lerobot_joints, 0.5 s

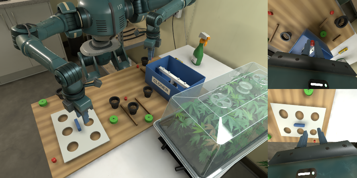R joints 104 44 -109 65 -77 87 -88, 569 -355 163, 0 0 -100, 96 28 0, 34. L joints 113 35 -106 117 -74 81 -71, 374 110 175, -1 2 -100, -52 86 2, 15. Torso joints 297. Base. Camera 1003 -400 681, -61 39 -68, 53 85 1
{"right_j1.pos": 104.3, "right_j2.pos": 44.4, "right_j3.pos": -108.6, "right_j4.pos": 65.1, "right_j5.pos": -77.3, "right_j6.pos": 86.7, "right_j7.pos": -87.8, "right_grip.pos": 31, "left_j1.pos": 112.9, "left_j2.pos": 35.3, "left_j3.pos": -105.8, "left_j4.pos": 117.1, "left_j5.pos": -73.6, "left_j6.pos": 81.0, "left_j7.pos": -71.2, "left_grip.pos": 13, "t1.pos": 296.8, "forward.pos": 0.0, "left.pos": 0.0, "turn_left.pos": 0.0}

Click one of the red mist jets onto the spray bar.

{"right_j1.pos": 104.3, "right_j2.pos": 44.5, "right_j3.pos": -108.6, "right_j4.pos": 65.2, "right_j5.pos": -77.3, "right_j6.pos": 86.6, "right_j7.pos": -87.8, "right_grip.pos": 31, "left_j1.pos": 107.8, "left_j2.pos": 37.8, "left_j3.pos": -108.2, "left_j4.pos": 99.9, "left_j5.pos": -77.1, "left_j6.pos": 82.0, "left_j7.pos": -90.0, "left_grip.pos": 0, "t1.pos": 297.6, "forward.pos": 0.0, "left.pos": -0.1, "turn_left.pos": 0.0}
